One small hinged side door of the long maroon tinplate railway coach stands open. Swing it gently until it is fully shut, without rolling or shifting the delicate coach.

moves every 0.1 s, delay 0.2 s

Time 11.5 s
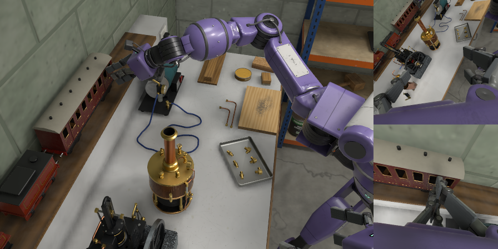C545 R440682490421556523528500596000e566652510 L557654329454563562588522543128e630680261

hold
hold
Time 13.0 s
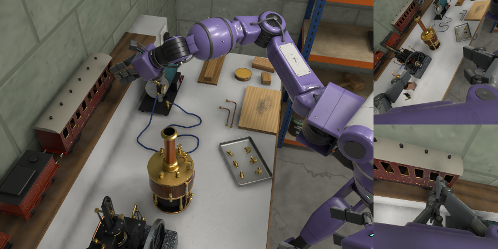C545 R445681489421556523528500596000e570651511 L557654329454563562588522543128e630680261

R538483490500500500540e526499507
R536484491499500500540
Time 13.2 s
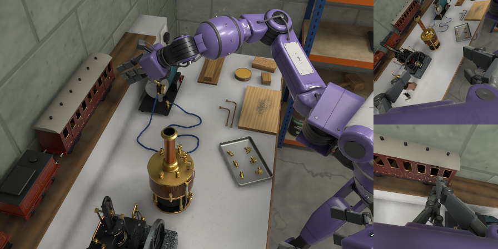C545 R451679487421556524528500596000e575649512 L557654329454563562588522543128e630680261

R529486492499500499540
R522490494500500499540
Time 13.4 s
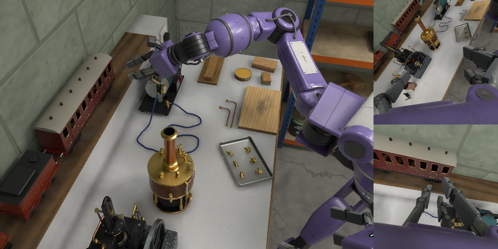C545 R460675485421556524528500596032e581649514 L557654329454563562588522543128e630680261

R511495497500500499540
R503499499500500500540
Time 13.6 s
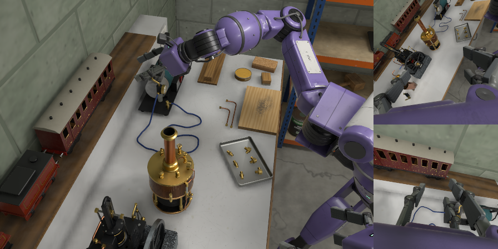C545 R467672483421556523528500596064e586649515 L557654329454563562588522543128e630680261

R500501500500500500527
hold
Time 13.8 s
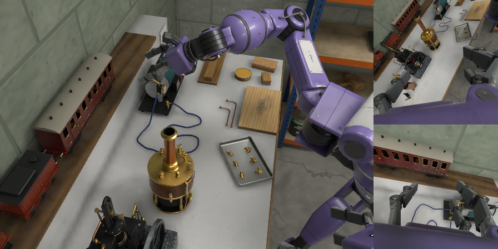C545 R470670482421556523528500596101e588648515 L557654329454563562588522543128e630680261

hold
hold
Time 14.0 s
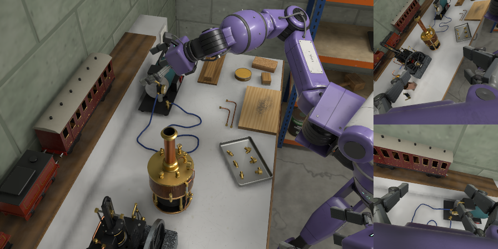C545 R470671483421556524528500596128e588648515 L557654329454563562588522543128e630680261

hold
hold
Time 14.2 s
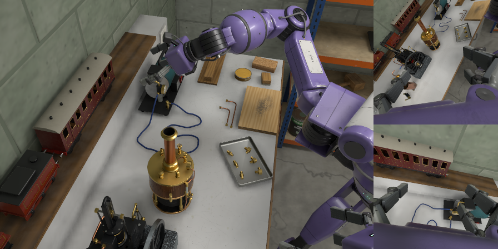C545 R470671483421556523528500596128e588648515 L557654329454563562588522543128e630680261

hold
hold
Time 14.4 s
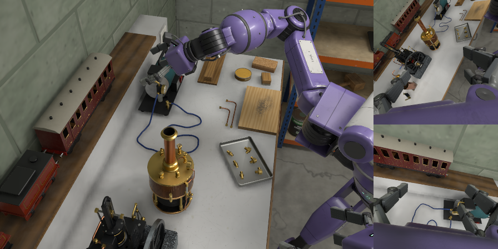C545 R470671482421556523528500596128e588648515 L557654329454563562588522543128e630680261

hold
hold
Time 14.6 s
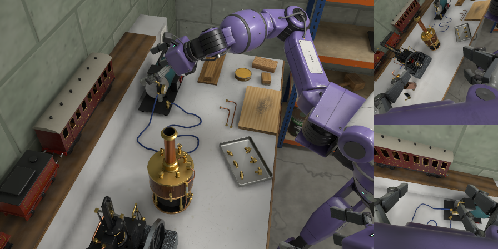C545 R470671483421556523528500596128e588648515 L557654329454563562588522543128e630680261

hold
hold
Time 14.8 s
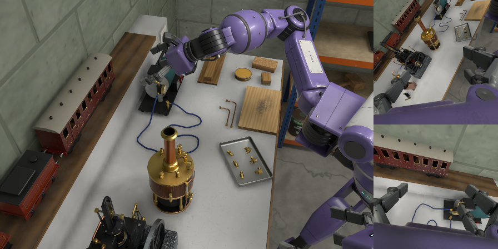C545 R470671482421556523528500596128e588648515 L557654329454563562588522543128e630680261

done
